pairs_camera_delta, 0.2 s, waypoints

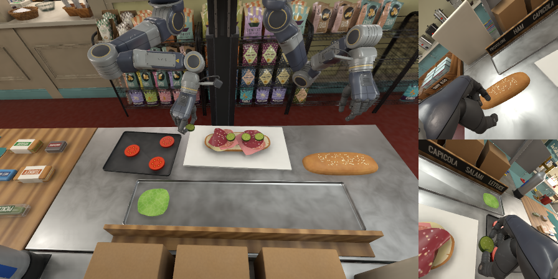R -77 -42 746, 5 67 74, -46 68 -57, 18, tips 17 24 107, 17 69 107, 6 44 73, -9 41 65, -21 39 59. L 470 -91 670, 5 67 74, -4 -74 67, 18, tips 15 -24 124, 15 -69 125, 6 -43 74, -10 -40 66, -21 -39 60. Base. Camera 617, -5 -67 -74

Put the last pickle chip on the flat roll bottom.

R: position x=+52 y=+2 z=-5 rotation rx=+0.0 ry=+0.0 rz=-0.2 grip=-1 thumb thumb_x=+0 thumb_y=+0 thumb_z=+0 index index_x=+0 index_y=-1 index_z=-1 middle middle_x=+0 middle_y=+0 middle_z=+0 ring ring_x=+0 ring_y=+0 ring_z=-1 little little_x=+0 little_y=+0 little_z=+0 | L: position x=+0 y=+0 z=+0 rotation rx=+0.0 ry=+0.0 rz=+0.1 grip=-1 thumb thumb_x=+0 thumb_y=+0 thumb_z=+0 index index_x=+0 index_y=+0 index_z=+0 middle middle_x=+0 middle_y=+0 middle_z=+0 ring ring_x=+0 ring_y=+0 ring_z=+0 little little_x=+0 little_y=+0 little_z=+0 | base forward=+0 left=+0 turn_left=+0.0
